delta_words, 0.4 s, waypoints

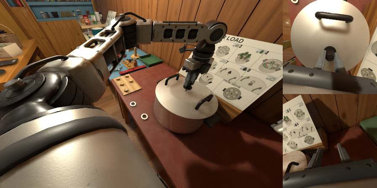R 414 246 107, 70 49 52, 52 13 -84, 46. L 232 282 362, 0 100 0, 91 0 42, 24. Base. Head 49 45. Camera 518, 0 70 71, 100 0 0

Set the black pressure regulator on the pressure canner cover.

R right 0 L right 1 down 6 away 2 tipaway 0 close 6 B500500500
